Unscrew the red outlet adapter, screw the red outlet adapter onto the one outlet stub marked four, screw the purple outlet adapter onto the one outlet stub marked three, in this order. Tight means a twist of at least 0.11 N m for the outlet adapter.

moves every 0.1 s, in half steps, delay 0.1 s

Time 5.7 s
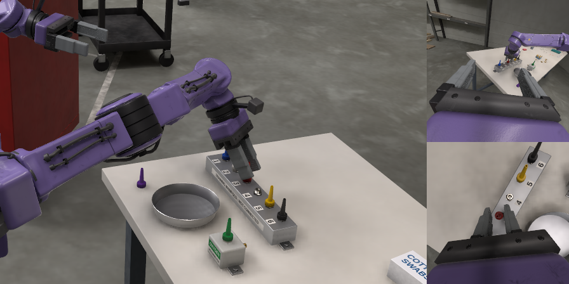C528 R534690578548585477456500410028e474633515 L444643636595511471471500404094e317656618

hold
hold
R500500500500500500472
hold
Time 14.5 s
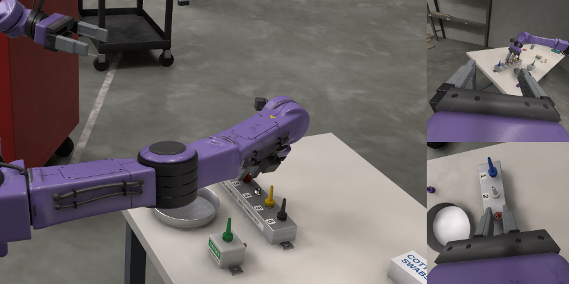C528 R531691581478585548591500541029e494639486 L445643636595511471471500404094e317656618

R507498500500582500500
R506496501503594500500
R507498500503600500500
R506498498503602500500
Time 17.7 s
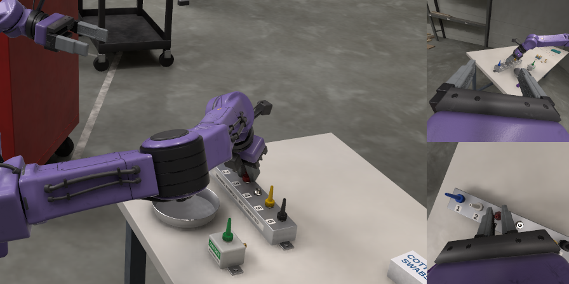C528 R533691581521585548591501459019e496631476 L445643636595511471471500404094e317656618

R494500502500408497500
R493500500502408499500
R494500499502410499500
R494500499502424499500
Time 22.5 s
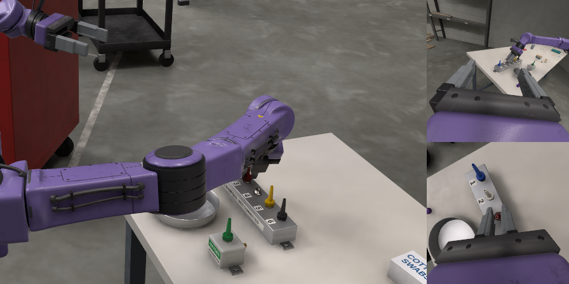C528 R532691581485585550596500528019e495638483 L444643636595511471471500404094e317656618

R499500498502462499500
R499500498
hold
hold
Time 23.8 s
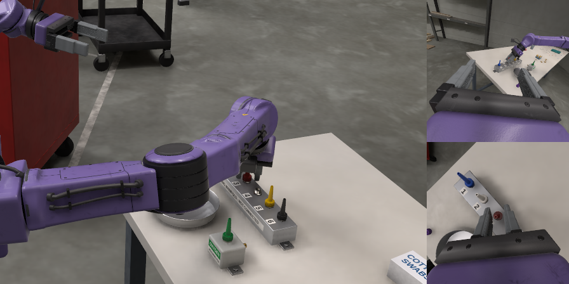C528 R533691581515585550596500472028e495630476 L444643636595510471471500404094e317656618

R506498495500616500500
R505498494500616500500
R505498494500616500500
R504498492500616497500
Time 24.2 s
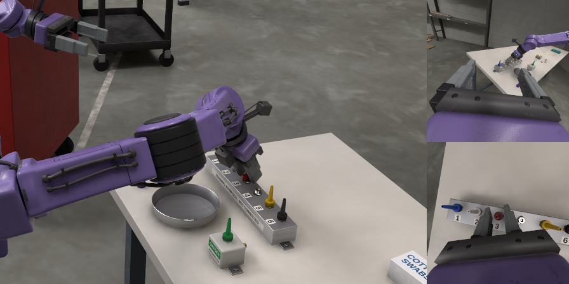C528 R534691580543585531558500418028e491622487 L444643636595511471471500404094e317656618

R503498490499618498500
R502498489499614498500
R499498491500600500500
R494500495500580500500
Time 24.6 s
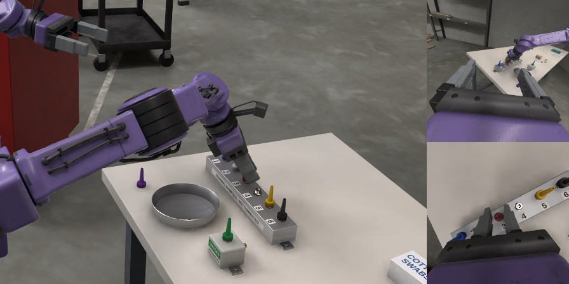C528 R535691579553585498495500400028e482624504 L445643636595511471471500404094e317656618

R493500497500554500500
R496500498500530500472
R499500498500500500500
R501500502500474500500
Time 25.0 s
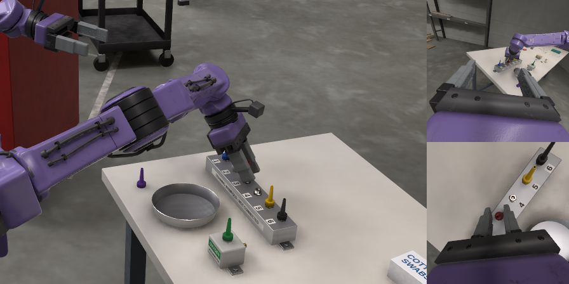C528 R535691578550585482465500406019e477628511 L444643636595511471471500404094e317656618

R501500504500448500500
R502500506500428500500
R500500507500416500500
R500500507498410501500
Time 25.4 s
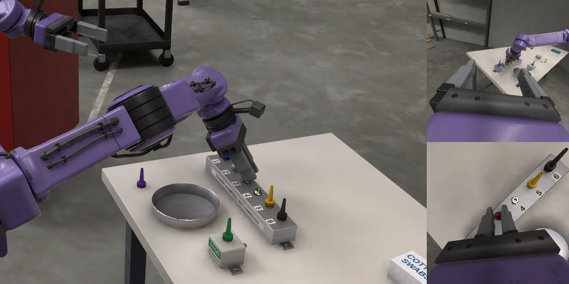C528 R535691579553585498495501400019e484622500 L444643635595510471471500404094e317656618

R499500508498410501500
R497500507498410501500
R497500507500410500500
R496500505499410498500
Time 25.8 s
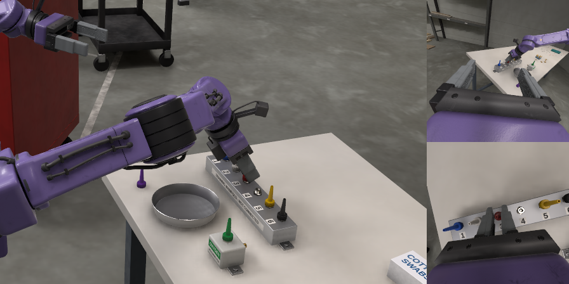C528 R534691580547585525546500411019e491622486 L444643635595510471471500404094e317656618

R495500506499410498500
R494500505499410498500
R494500505500410500500
R494500502500410500500
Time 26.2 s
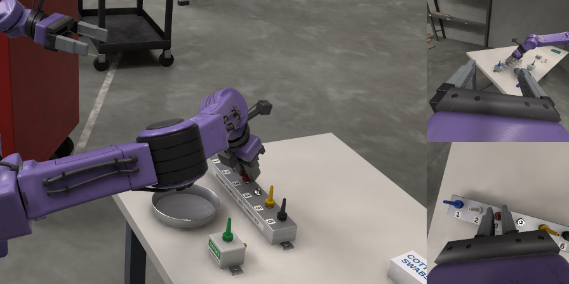C528 R534691581528585545585500447019e495628477 L445643636595511471471500404094e317656618

R494500502499410498500
R493500500500410497500
R493500500502410499500
R494502499502412499500
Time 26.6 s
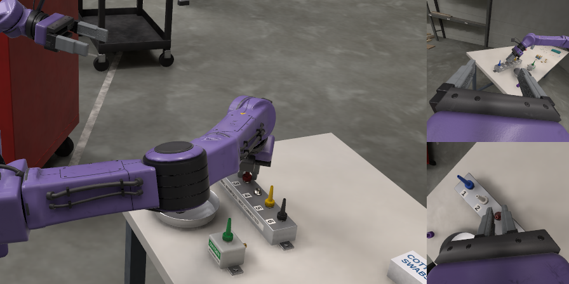C528 R532690582501585552600500497019e496635478 L445643636595511471471500404094e317656618

R494500499502424499500
R496500498502438499500
R497500500502462499500
R499500498
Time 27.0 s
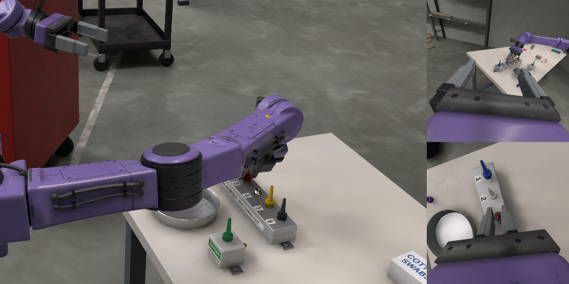C528 R531690581479585548592501539019e493638488 L445643636595511471471500404094e317656618

hold
hold
hold
R503502500499518498510
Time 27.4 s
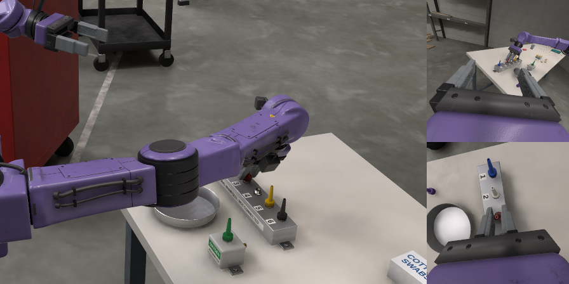C528 R531690581477585548590500543019e493639488 L445643636595511471471500404094e317656618

R504502499499540498509
R507500500500570500500
R507498500500592500500
R507498500502606499500
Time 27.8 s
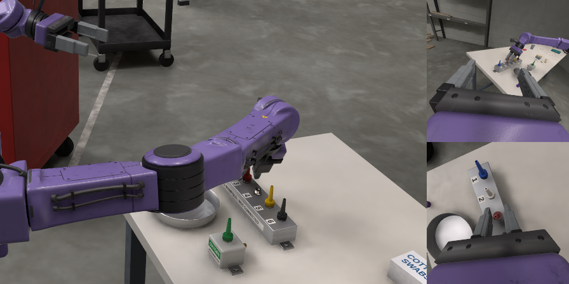C528 R532691581494585552599500511028e495636479 L445643636595511471471500404094e317656618

R506498501502612499500
R506498498503614500500
R508498497503614500500e478432535
R508498494503616500500
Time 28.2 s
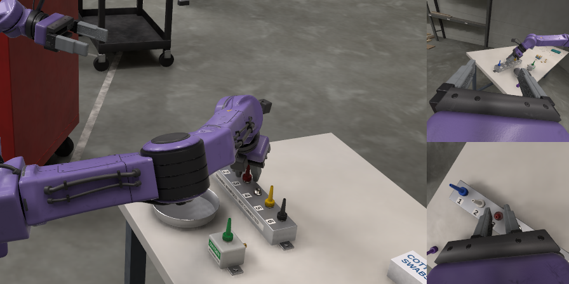C528 R533691581527585545586500449028e494626478 L444643636595510471471500404094e317656618

R505498494500616500500
R504498492500616500500
R504498492500616500500
R504498492499616498500
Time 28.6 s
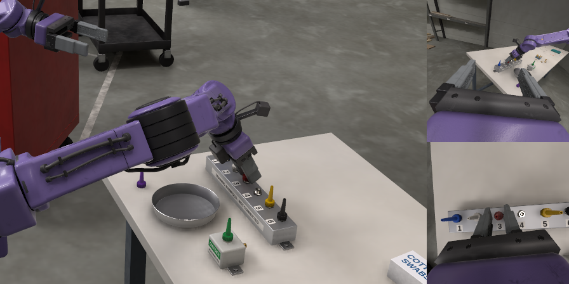C528 R535691580549585519536500407028e488620491 L444643636595511471471500404094e317656618

R501500492499614498500
R497500492499600498500
R494500495500580500500
R492498496501554502500
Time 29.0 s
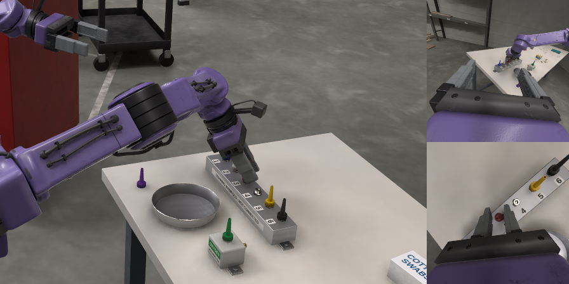C528 R535691579552585488477500403028e479625508 L445643636595511471471500404094e317656618

R495498496500528500472
R499500498500500500500
R501500502500474500500
R502500503500448500500
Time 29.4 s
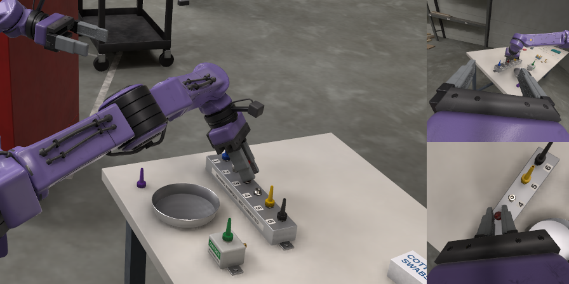C528 R535691578551585484470500404019e477626510 L444643636595510471471500404094e317656618

R502500506500428500500
R500500507500416500500
R500500507500410500500
R500500507498410501500
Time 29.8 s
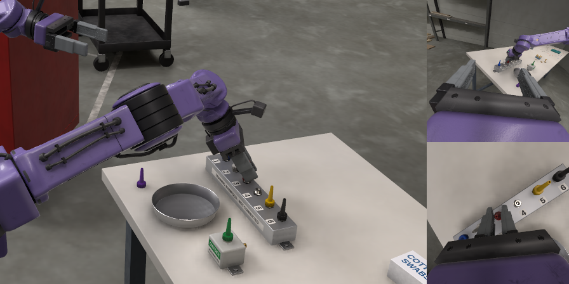C528 R535691579553585508515500401019e485620497 L444643635595510471471500404094e317656618

R497500507498410501500
R497500507500410500500
R496500505500410500500
R496500505499410498500
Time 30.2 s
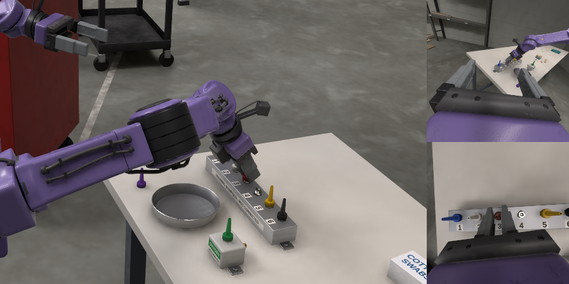C528 R534690580541585533563501422019e492622484 L444643635595510471471500404094e317656618

R496500505499410498500
R495500504500410500500
R495500504500410500500
R494500502502410499500
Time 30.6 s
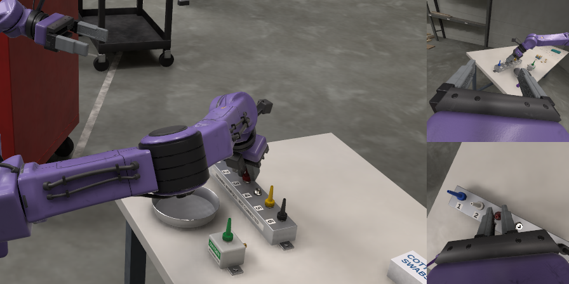C528 R533690581518585549593501464019e495629476 L445643636595511471471500404094e317656618

R494500502502410499500
R493500500502410499500
R494502499502412499500
R494500499502422499500
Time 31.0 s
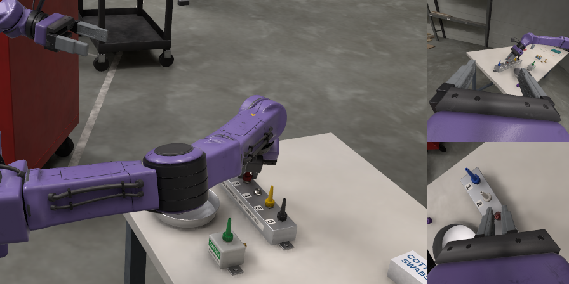C528 R532690581491585552599501516019e495636480 L445643636595511471471500404094e317656618

R496500498502438499500
R497500500502462499500
hold
hold
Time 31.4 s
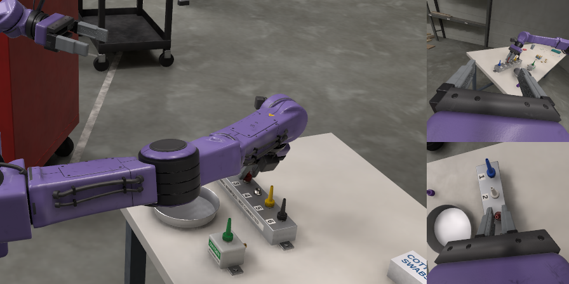C528 R531690581477585548590500543019e493638488 L445643636595511471471500404094e317656618

hold
hold
R503502500500518500510
R504502499500540500509
R507500500500570500500
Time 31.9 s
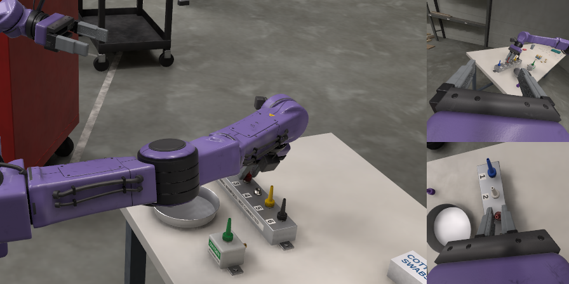C528 R531691581480585548592500538029e494638486 L445643636595511471471500404094e317656618

R507498500502592499500
R507496500502606499500
R506498501503610500500
R504498499503612500500e487430509
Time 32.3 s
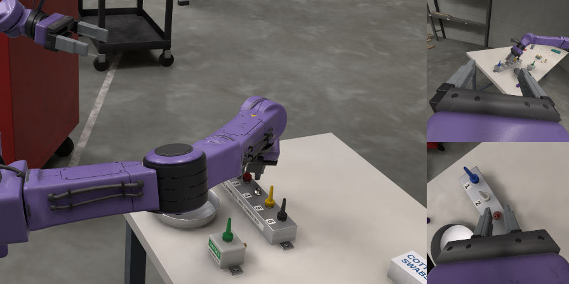C528 R533691581507585552599499487028e496631476 L445643635595510471471500404094e317656618

R506500498503614500500
R506498495502614499500
R507498493500616500500
R507498493500616500500
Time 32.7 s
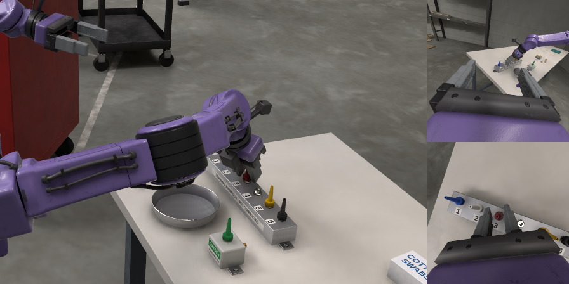C528 R534691581537585537571500429028e491620484 L444643636595510471471500404094e317656618

R506498491500616500500
R503500490500616500500
R500498490499612498500
R497498492499598498500
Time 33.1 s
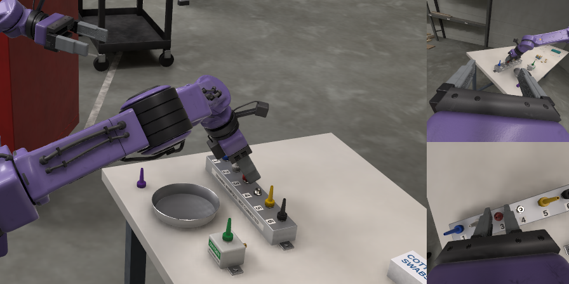C528 R535691579552585506512500401028e483620501 L445643636595511471471500404094e317656618

R494498495500580500500
R495498496500554500500
R496500498500530500472
R499500498500500500500
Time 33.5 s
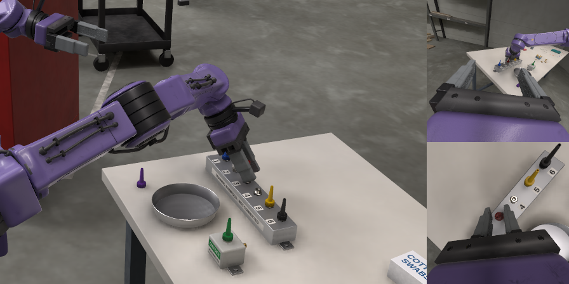C528 R535690578550585483468500405028e476627512 L445643636595511471471500404094e317656618

R500502500500474500500
R501502504500448500500
R500500507500428500500
R500500507498416501500
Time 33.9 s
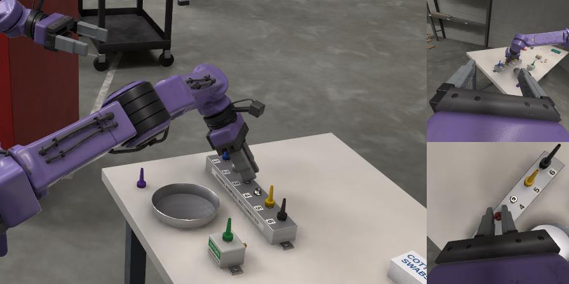C528 R535690579553585492484500401019e481622505 L444643636595510471471500404094e317656618

R499500508498412501500
R497500507498412501500
R497500507500410500500e536494420
R495500506500410500500
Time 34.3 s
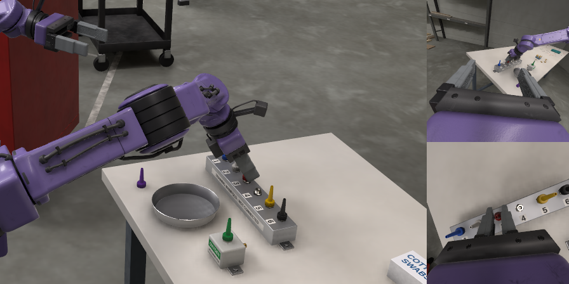C528 R535690580550585518534500406019e488619490 L444643636595510471471500404094e317656618

R495502506498410501500
R494502505497412500500
R494502505500412500500
R494502502500412500500
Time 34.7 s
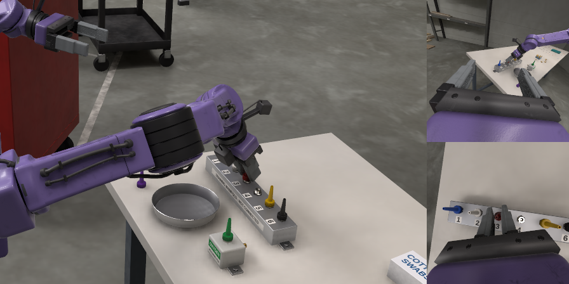C528 R534690581534585541577500436019e493623479 L445643636595511471471500404094e317656618

R494502502500410500500
R493502500499410498500
R493502500499412498500
R494502499500412500500
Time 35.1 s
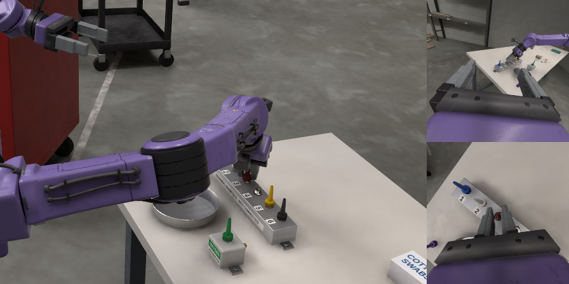C528 R533690582508585552599500484019e496631477 L445643636595511471471500404094e317656618

R493502497500414500500
R493502497502424499500
R496502498502440499500
R498502497502462499500 L499498498
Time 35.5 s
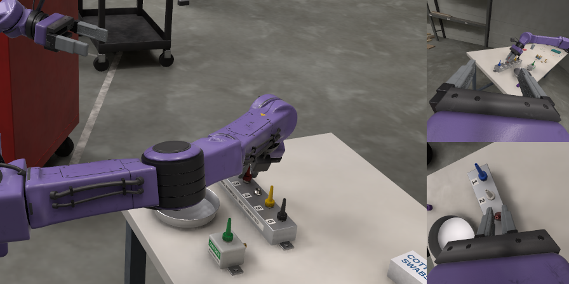C528 R531690581483585550595500531019e494637485 L445643636595511471471500404094e317656618

R499502498
hold
hold
hold
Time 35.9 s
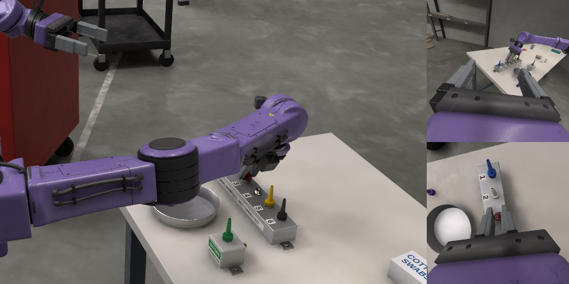C528 R531690581478585548591500542019e493638488 L444643636595511471471500404094e317656618

R503502498500518500510 L500500500
R504502499500540500509
R507500500500570500500
R507498500500592500500
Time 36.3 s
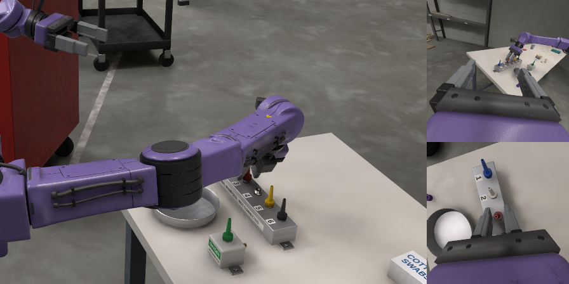C528 R532691581487585551597500524028e495636482 L445643636595511471471500404094e317656618

R507498500500606500500
R506498501501610502500 L500500500
R506498498503612500500
R508498497503612500500
